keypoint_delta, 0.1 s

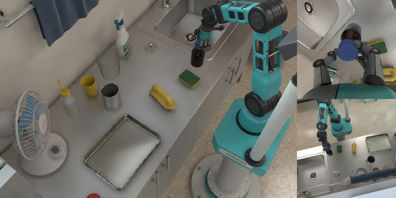R 222 1096 1108, -13 97 20, 26 23 -94, 40, tips 0 -24 121, 19 22 123, 0 30 123, -19 21 123. Camera 1251, -3 82 57, 100 3 0

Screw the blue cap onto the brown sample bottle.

R491499514517512466510497492t500532485i500483494m500475493r500483494
